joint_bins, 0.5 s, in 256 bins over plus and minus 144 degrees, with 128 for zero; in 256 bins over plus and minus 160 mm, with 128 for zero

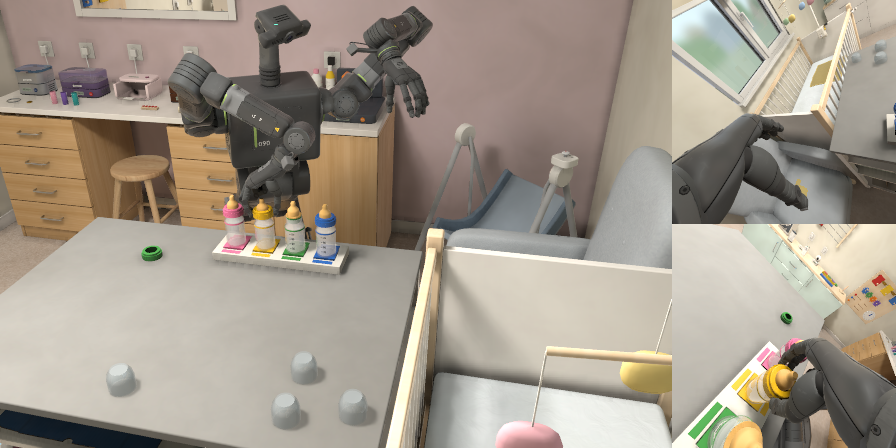R joints 136 6 -130 91 126 -98 171, 451 -113 136, 1 0 -100, -33 -94 0, 47, tips 13 15 124, 24 77 125, 6 77 124, -10 43 56, -22 42 51. L joints 19 130 27 126 103 -67 63, 399 289 347, 17 4 -98, -96 -20 -18, 96, tips 15 12 123, 21 -106 124, 4 -106 125, -13 -107 122, -28 -104 102. Torso joints 185. Base. Camera 1853 -320 848, -85 24 -47, 29 96 -2

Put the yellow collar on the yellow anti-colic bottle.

130 134 133 144 107 134 106 153 128 113 129 129 138 128 128 138 128 128 127 129 128 128 129 128 128 128 128 128 128 128 255 128 128 128 128 128 128 128 128 128 128 128 128 128 128 128 129 128 128 128
